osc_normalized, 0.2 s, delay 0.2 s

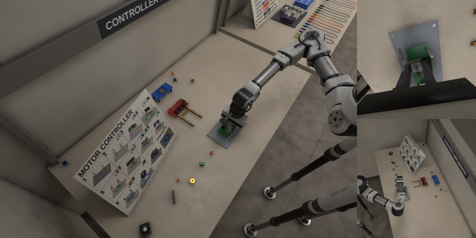R 580 60 40, 1 0 -100, 100 -1 1, 29. Base. Camera 460 652 900, 33 -45 -83, -78 -62 2

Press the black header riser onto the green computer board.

[0.000, 0.000, 0.182, 0.000, 0.000, 0.000, 0.56, 0.000, 0.000, 0.000]
